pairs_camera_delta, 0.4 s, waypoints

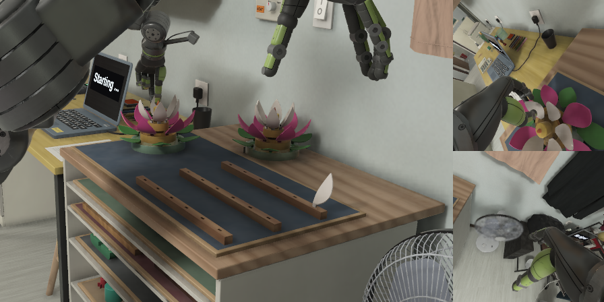R 107 -95 682, -3 96 29, 99 -2 17, 96, tips 15 -12 123, 21 106 124, 4 106 125, -13 107 122, -28 104 102. L -194 -143 1675, -2 98 18, 24 18 -95, 21, tips 15 -29 124, 24 -65 125, 6 -65 126, -10 -41 62, -21 -39 58. Base. Camera 493, 4 -95 -29

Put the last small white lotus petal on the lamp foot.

R: rotation rx=+0.3 ry=-0.1 rz=+0.3 | L: position x=+12 y=-44 z=-24 rotation rx=-11.0 ry=+4.0 rz=-1.5 grip=-1 thumb thumb_x=+0 thumb_y=+0 thumb_z=+0 index index_x=+0 index_y=+0 index_z=+0 middle middle_x=+0 middle_y=+0 middle_z=+0 ring ring_x=+0 ring_y=+0 ring_z=+3 little little_x=+0 little_y=+0 little_z=+1 | base forward=+0 left=+0 turn_left=+0.0
